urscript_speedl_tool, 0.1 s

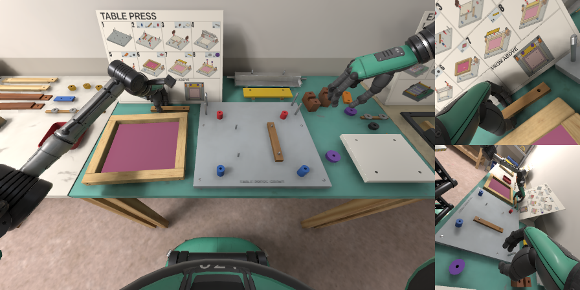R 338 281 336, 0 100 1, -97 0 25, 29, tips 15 25 124, 24 69 125, 7 69 125, -10 41 65, -21 39 59. L -214 425 476, 0 100 0, -1 0 -100, 29, tips 15 -25 125, 24 -69 125, 6 -67 124, -10 -40 66, -22 -39 59. Base. Head 0 46. Camera 440, 0 82 57, 100 0 0

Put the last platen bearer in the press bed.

speedl(in_tool([0.000, 0.000, 0.000, 0.00, 0.00, 0.00]), a=5) # right
rq_move(179) # right
set_thumb([0.000, 0.000, 0.000]) # right
set_index([0.000, 0.000, 0.000]) # right
set_middle([0.000, 0.000, 0.000]) # right
set_ring([0.000, 0.000, 0.000]) # right
set_little([0.000, 0.000, 0.000]) # right
speedl(in_tool([0.000, 0.000, 0.000, 0.00, 0.00, 0.00]), a=5) # left
rq_move(175) # left
set_thumb([0.000, 0.000, 0.000]) # left
set_index([0.000, 0.000, 0.000]) # left
set_middle([-0.001, -0.018, 0.008]) # left
set_ring([0.000, 0.000, 0.000]) # left
set_little([0.000, 0.000, 0.000]) # left
set_base([0.000, 0.000, 0.00])
set_head([0.00, 0.00])
